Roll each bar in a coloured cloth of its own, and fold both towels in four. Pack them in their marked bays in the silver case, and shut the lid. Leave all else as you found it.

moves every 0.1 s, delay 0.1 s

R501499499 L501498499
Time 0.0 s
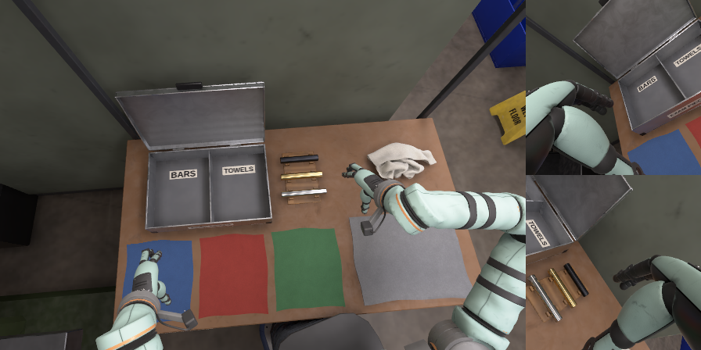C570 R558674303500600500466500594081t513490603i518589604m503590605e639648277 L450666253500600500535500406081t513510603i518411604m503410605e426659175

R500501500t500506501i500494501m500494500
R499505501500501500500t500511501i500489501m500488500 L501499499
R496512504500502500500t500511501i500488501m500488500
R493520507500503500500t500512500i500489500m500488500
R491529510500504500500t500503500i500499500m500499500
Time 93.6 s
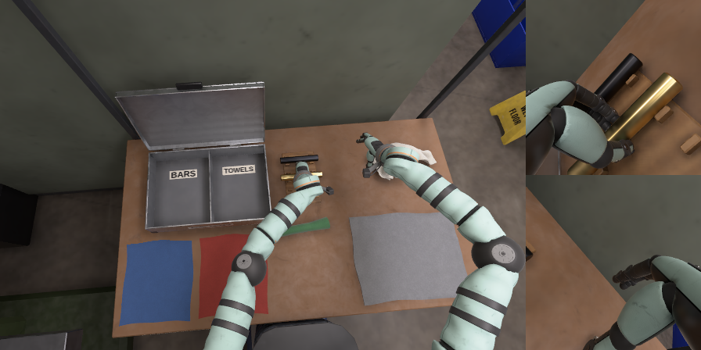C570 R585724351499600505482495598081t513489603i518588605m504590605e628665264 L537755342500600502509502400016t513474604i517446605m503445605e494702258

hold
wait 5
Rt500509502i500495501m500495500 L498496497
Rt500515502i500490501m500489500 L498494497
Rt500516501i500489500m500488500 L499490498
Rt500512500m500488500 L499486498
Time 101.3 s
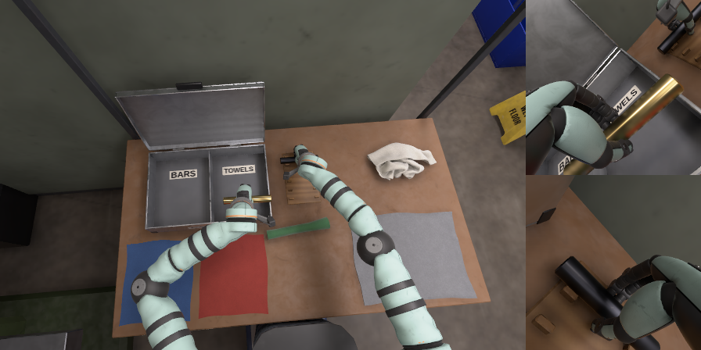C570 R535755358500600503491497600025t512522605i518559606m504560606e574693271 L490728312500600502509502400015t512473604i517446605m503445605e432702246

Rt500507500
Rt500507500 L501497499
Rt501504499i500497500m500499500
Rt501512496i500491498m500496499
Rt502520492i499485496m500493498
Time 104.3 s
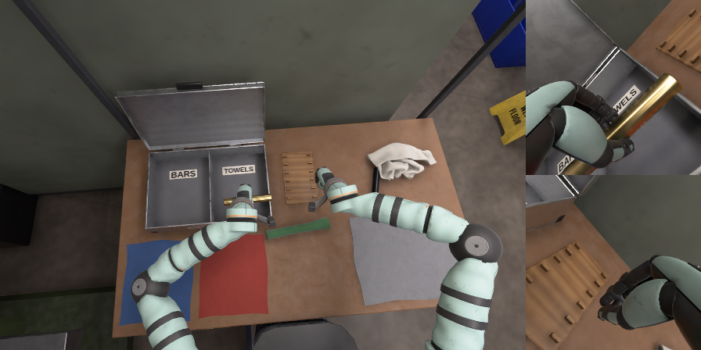C570 R549729325500600503486497599000t512537604i517549606m503549605e612657268 L490728312500600502509502400015t513473604i517446605m503446604e432702246

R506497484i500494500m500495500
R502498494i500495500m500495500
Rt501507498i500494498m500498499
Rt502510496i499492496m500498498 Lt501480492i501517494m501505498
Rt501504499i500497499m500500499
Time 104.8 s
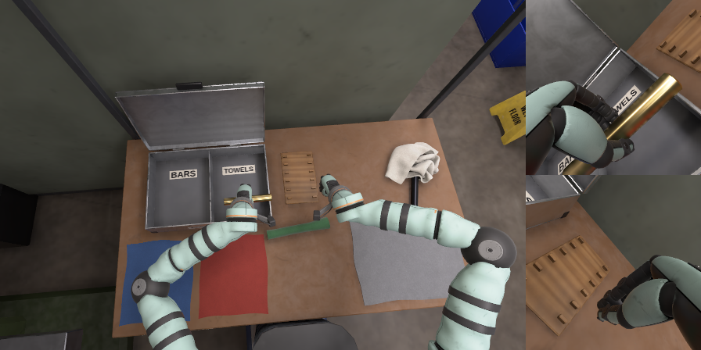C570 R551729320500600502486498599000t512537605i518543606m503544605e616655266 L490728312500600502509502400015t513473604i517446605m503446604e432702246

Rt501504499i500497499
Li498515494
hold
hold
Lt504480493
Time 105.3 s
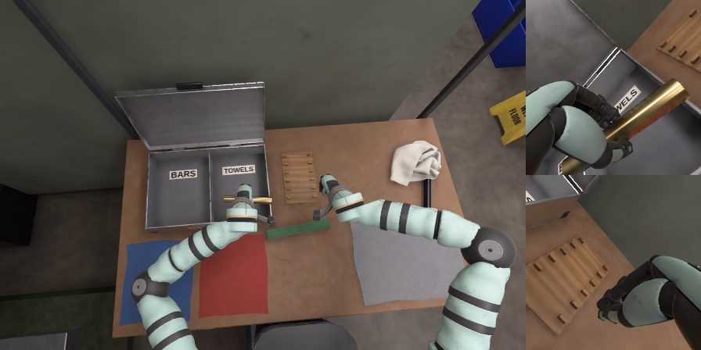C570 R551729320500600502486498599000t512537605i518544606m503544605e616655266 L490728312500600502509502400015t511473604i518447605m503445604e432702246

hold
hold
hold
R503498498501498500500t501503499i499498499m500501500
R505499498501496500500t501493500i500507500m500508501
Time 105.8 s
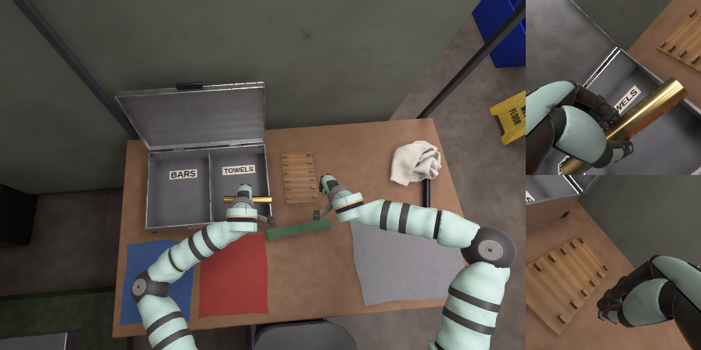C570 R551729320500600502485498599000t512537605i518544606m503544605e616655266 L490728312500600502509502400015t512474604i518447605m503445604e432702246

R509500498500492500500t501479501i500516501m500517501
R513501498499489500500t501476500i500523499m500519500 Lt504479492
R517501498500486500500t500479500
R519501498500483500500t500488499m500510500
R520502497499483500500i500504500
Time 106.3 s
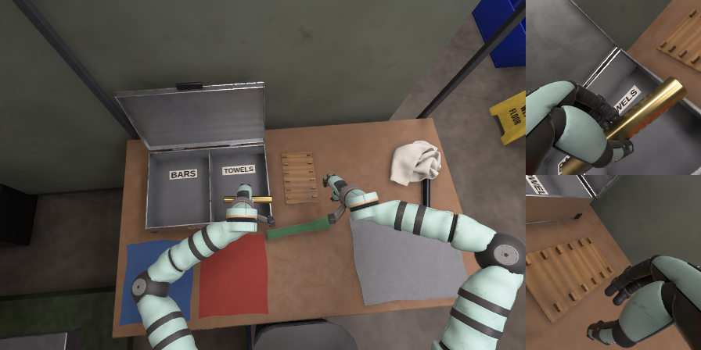C570 R556729320500600502469498595034t513516605i518564605m503563605e624657263 L490728312500600502509502400015t512473604i518447605m503445604e432702246

R519501498499483500500
R519501498500482500500
R519501498500482500500
R519502498500483499500
R519501498500483499500
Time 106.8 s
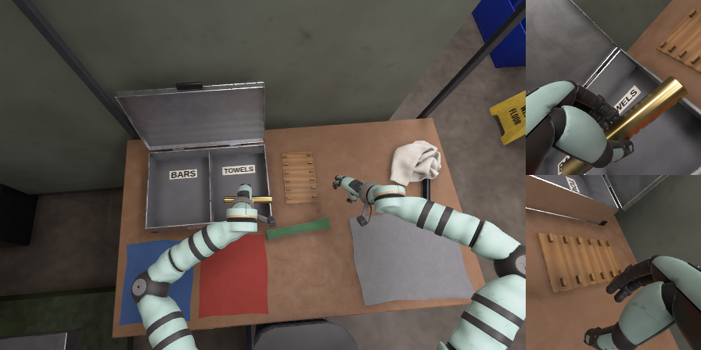C570 R568731320499600501436499577045t513511604i518568605m503568605e635660257 L490728312500600502509502400015t512473604i518447605m503445604e432702246

R519501497500482500500
R519502497500482500500
R519502498500483499500
R519501498499483499500
R518501498499482500500
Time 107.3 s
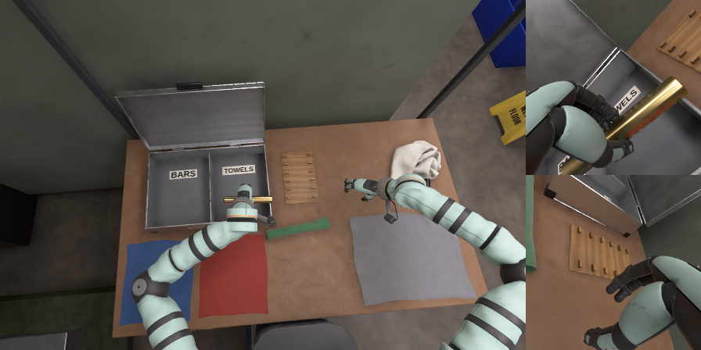C570 R579733319500600501415500552045t513511604i518568605m503568605e643667253 L490728312500600502509502400015t512473604i518447605m503445604e432702246

R517501497500482500500
R516501497500484500500
R514501498500487500500e498506503
R509500498500491500500
R505499498500495499500
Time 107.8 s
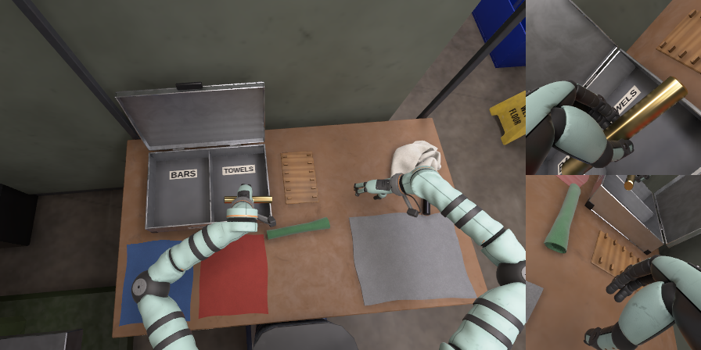C570 R588734319499600500403499525045t513511604i518568605m503568605e645674253 L491728312500600502509502400015t512473604i518447605m503445604e432702246

R502499498500498499500
hold
Lt505479492m500505499
hold
hold
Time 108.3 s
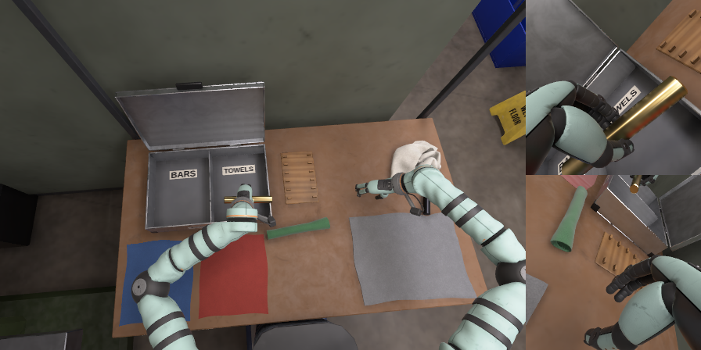C570 R589734318500600500403500522045t513511604i518568605m503568605e645674253 L490728312500600502509502400015t513473604i518446605m503445605e432702246

hold
R499498499
R498499500
hold
hold
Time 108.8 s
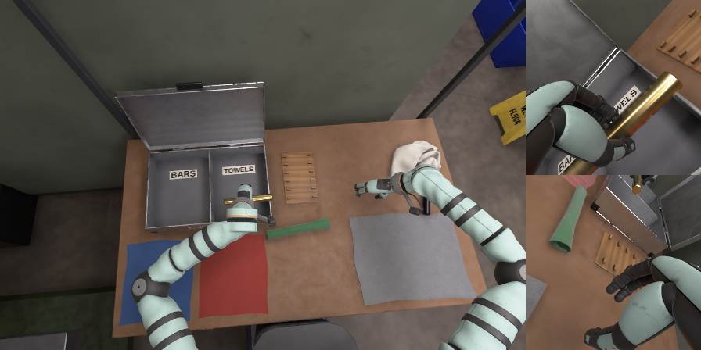C570 R588735319500600500403500522045t513511604i518568605m503568605e645674253 L490728312500600502509502400015t515473604i518446605m503446605e432702246

R500498498 Lt501479492i500516494
hold
B500497500
B500488500
B499476500
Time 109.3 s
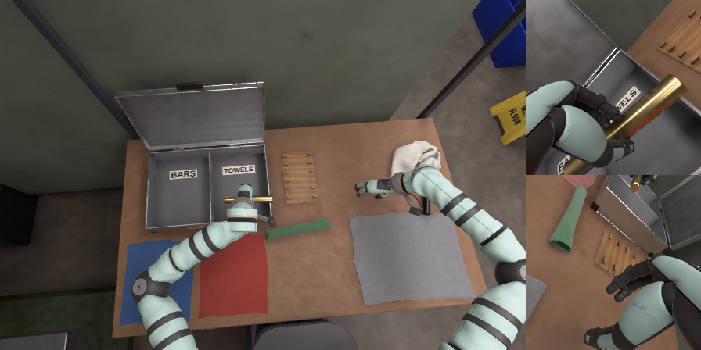C570 R589734319500600500403500523045t513511604i518568605m503568605e645674253 L491728312500600502509502400015t513473604i519447605m503445605e433702246

B498464500
B498454500
B498446500
B498441500
B498438500
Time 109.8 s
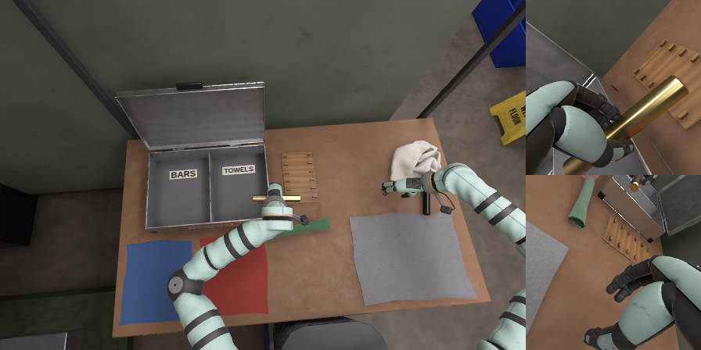C570 R613735320500600500403500523045t513511604i518568605m503568605e667674254 L516728313500600502509502400015t513473604i520447605m503445605e454702248

B498438500
B498441500
B498447500
R498497498 B498455500
B499465500
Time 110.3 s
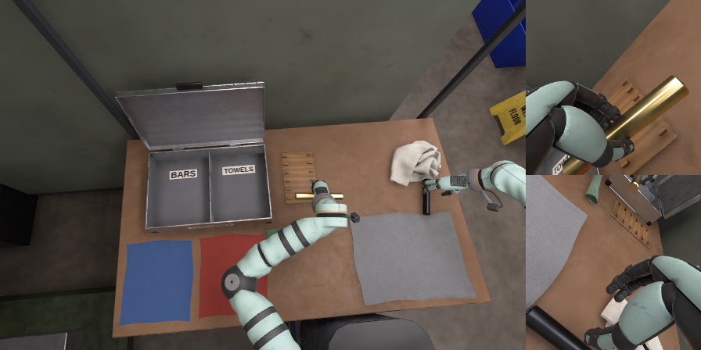C570 R646735322500600500403500523045t513511604i518568605m503568605e699674256 L548728315499600502509502400015t513473604i520447605m503445605e487702249

B499477500
B499489500
hold
hold
Lt504479492m500505498
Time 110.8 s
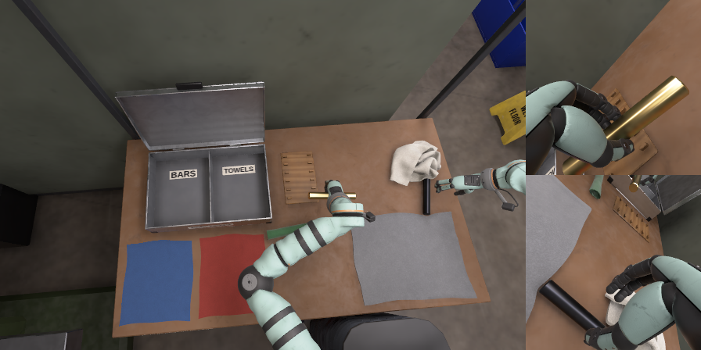C570 R653734322500600500403500522045t513511604i518568605m503568605e710674257 L556728316500600502509502400015t513473604i520447605m503445605e498702249

hold
hold
hold
hold
hold
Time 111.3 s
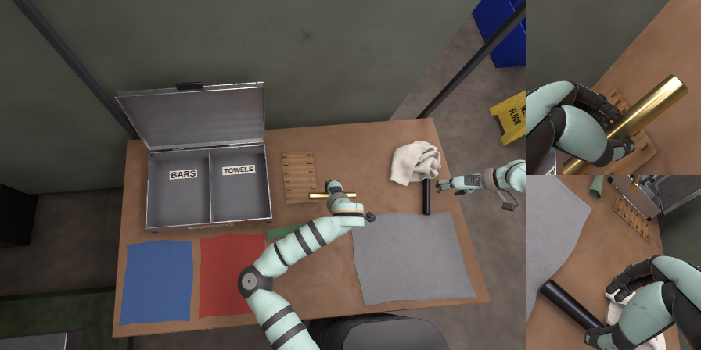C570 R654735322500600500403500523045t513511604i518568605m503568605e710674257 L556728316499600502509502400015t514473604i520447605m503445605e498702250

R498500499 Lt503481493i498514495
R498503499 Lt502483493i498513495m500504498
R496508499500499500500 Lt502484495i498512496
R494512500500498500500 Lt502485495m500503499
R492516501500497500500
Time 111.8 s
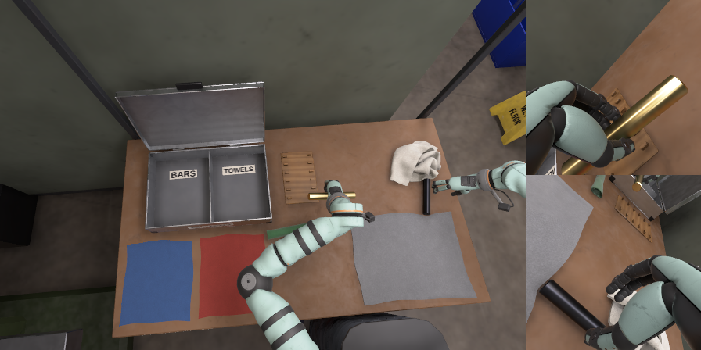C570 R652738323500600500402500521045t513511604i518568605m503568605e709675257 L556728316500600502509502400015t514474604i519446605m503446605e498702250

R491519501
R491519500501498500500
R492517500501498500500
R496513500
R498510499500499500500
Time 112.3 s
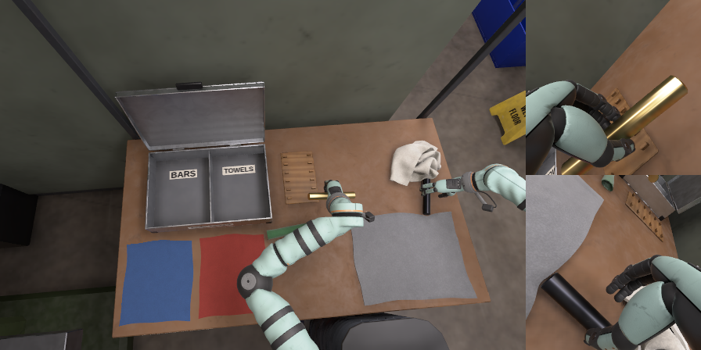C570 R648749324500600500402500517045t513511604i518568605m503568605e706682261 L556728316500600502509502400015t514474604i519446605m503445605e498702250

R500508498
R500508498
R499508498
R499507498
R500506499
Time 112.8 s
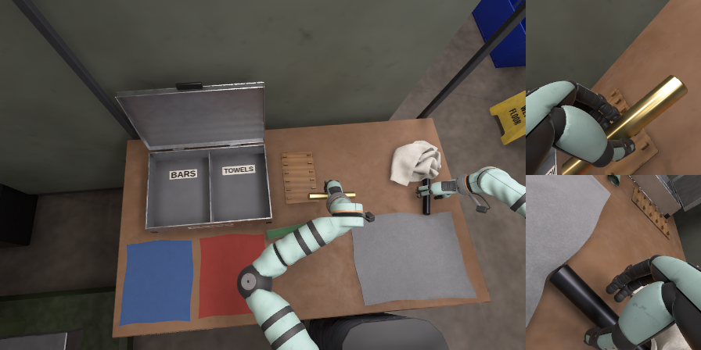C570 R648754324500600500401500517045t513511604i518568605m503568605e704686262 L556728316500600502509502400015t514474604i519446605m503445605e498702250

R500505499e496502502
R500502499
R500500498
hold
hold
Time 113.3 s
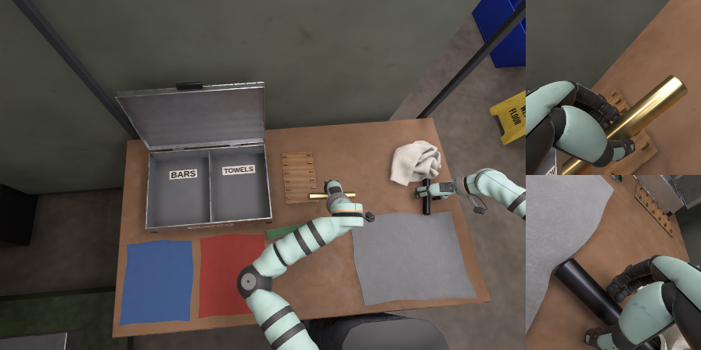C570 R648757324500600500401500517045t513511604i518568605m503568605e704687262 L556728316500600502509502400015t514474604i519446605m503445605e498702250

Rt500504500i500497500m500497500
Rt500509500i500492500m500491500
Rt500513500i500488500m500488500
Rt500512500i500488500m500488500
Rt500505499i500496499m500498499
Rt501514496i499491497m501495498 Lt501485495
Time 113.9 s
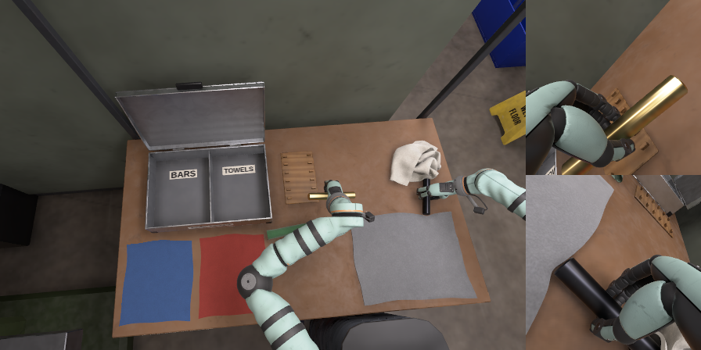C570 R648757324500600500401500517021t513522605i518556606m503556606e704687262 L556728316500600502509502400015t514474604i519446605m503445605e498702250

Rt502521492i499486495m501493497
R499498499t502522492i499485495
hold
Rm500493498
hold
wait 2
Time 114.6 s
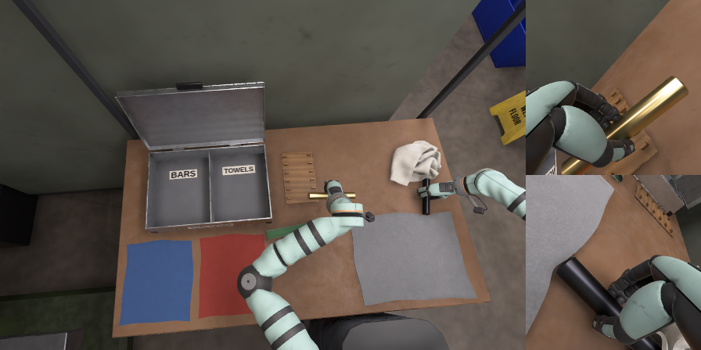C570 R648757324500600500401500517017t513525604i517554605m504555605e704687262 L556728316500600502509502400015t513474604i519446605m503445605e498702250

hold
R500496498
R500495498
R499494498
R499492497
R499492496
R499492496
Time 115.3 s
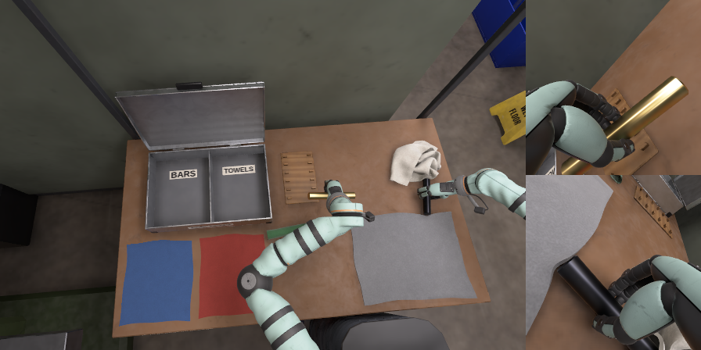C570 R648756323500600500401500517017t513525604i517555605m504555605e704686262 L556728316500600502509502400015t513474604i519446605m503445605e498702250

R499491495
R499492494t502519493i500487496m500493497
R499493491
R498494489
R498494489
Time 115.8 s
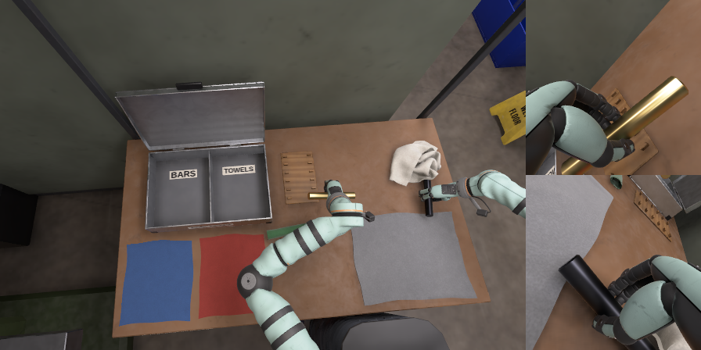C570 R647753320500600500401500517017t513525604i518554605m504555605e706684261 L556728316500600502509502400015t513474604i519446605m503445605e498702250

R498494489t501518494i499488496
R498495490
R498495492t501517494
R499496494i499489497
R500496496
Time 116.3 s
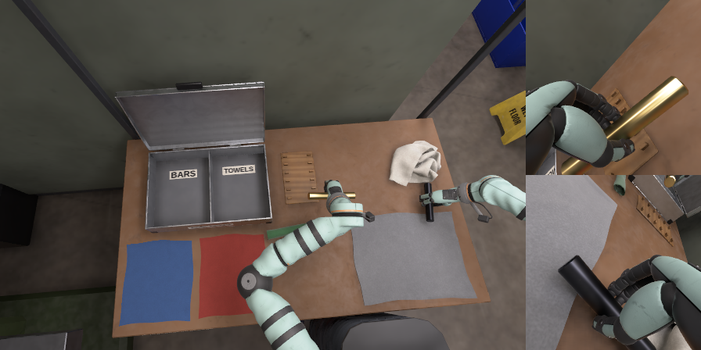C570 R647752316500600500401500517017t513525604i518554605m504555605e709683258 L556728316500600502509502400015t513474604i519446605m503445605e498702250

hold
hold
Rt502516495
hold
R499497498t501515496i500490497
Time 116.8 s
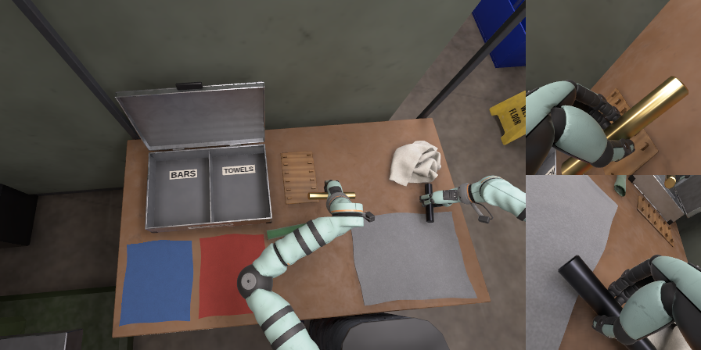C570 R647752316500600500401500517017t513525604i518554605m503555605e709682258 L556728316500600502509502400015t513474604i519446605m503445605e498702250

R499496497m500494497
R498496496
R498495494501501500500t501514495i499491497
R497495492501502500500i499492497
R496494490500502500500t501513496
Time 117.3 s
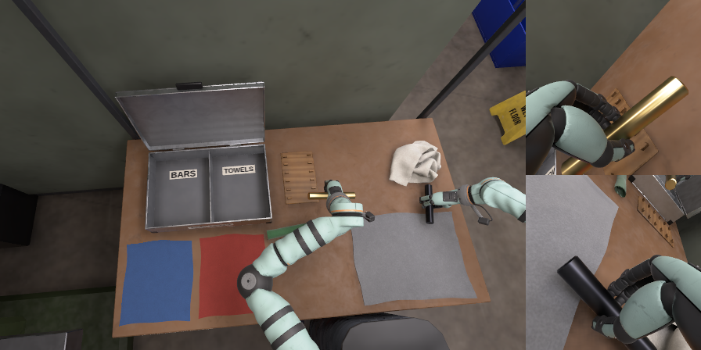C570 R646752314500600500402500518018t513524604i518554605m503555605e710682258 L556728316500600502509502400015t513474604i519446605m503445605e498702250

R495494489500502500500t501515495i500491497
R495494489500502500500t502519493i500488496m500493496
R495494490500502500500t502520492i500487496m500492496
R494494492500505500500t502522492i499486495m500491496e498493502
R492494494500508500500i499486496e497489502
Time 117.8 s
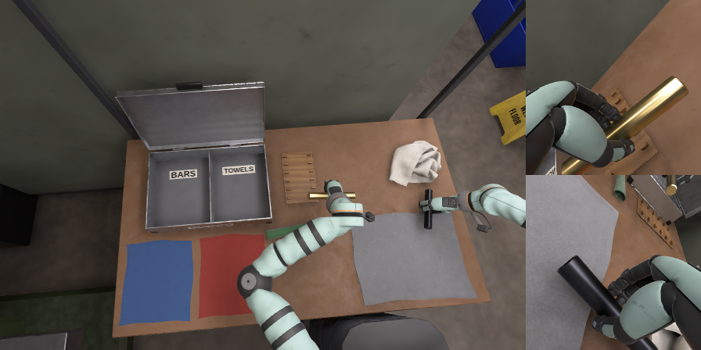C570 R644751310500600500403500523017t513525604i518554605m503555604e711679256 L556728316500600502509502400015t513474604i519446605m503445605e498702250

R491495495500510500500
R491495496500512500500
R491495497500513500500t501519493i500487496
R490494498501513500500t501518494i500488496m501492497
R490495497501513500500t501516495i499489497
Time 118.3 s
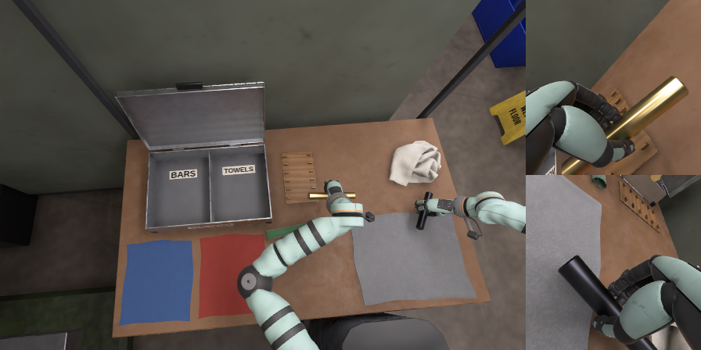C570 R639750308500600500410500543017t513525604i518554605m503555604e710673257 L556728316500600502509502400015t513474604i519446605m503445605e498702250

R490495497500513500500t501515496i499490497m501493498
R490495497500512500500t501514496i499491497
R489495497500512500500t501514496i500492497m500494497
R490495497500513499500t501512497i500493498
R490495497500514500500t501511497i500494498m500495497
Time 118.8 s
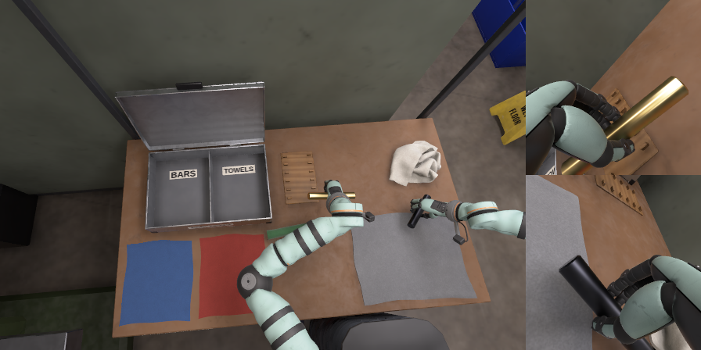C570 R633749308500600500423500563017t512524604i518554605m503555605e706667259 L556728316500600502509502400015t513474604i519446605m503445605e498702250

R490495498501513500500
R491495499501513500500t501512496
R491496499500513500500t501513496
R491496500500513500500t501515496i499493498m501494498
R492496501501513500500t501517494i499490497m501493497
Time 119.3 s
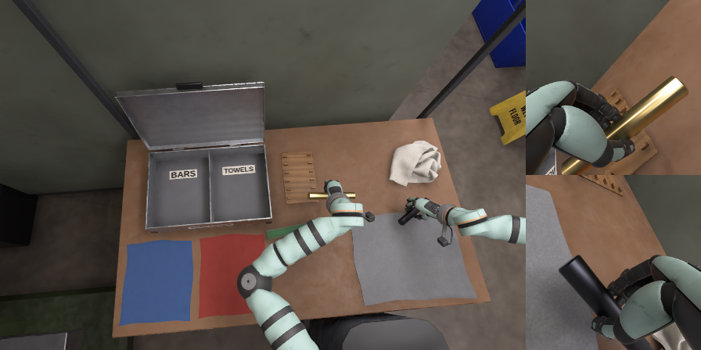C570 R628748308500600500441501581018t513524604i519554605m503555605e703670262 L556728316500600502509502400015t513474604i519446605m503445605e498702250

R492496501501513500500t501518494m500492497
R492496501500513500500
R492496501500513500500e486499509
R492496501501513500500
R492496501501512500500t501516495
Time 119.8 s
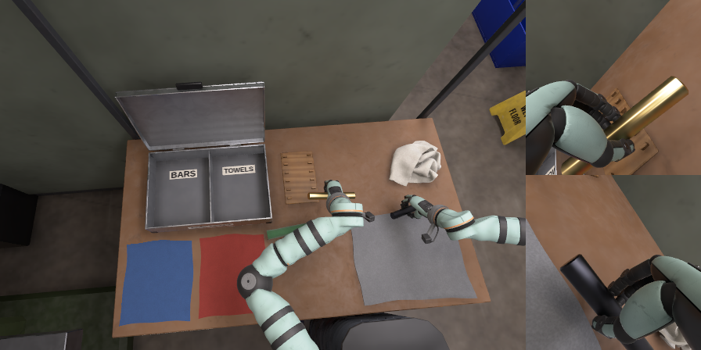C570 R624748310500600500463500593017t513525604i518554605m503555605e698671266 L556728316500600502509502400015t513474604i519446605m503445605e498702250

R492496501500512500500
R493496501500513500500
R494496501501512500500
R494496501500509500500t501515495i499491497m501493497
R496496500500506499500
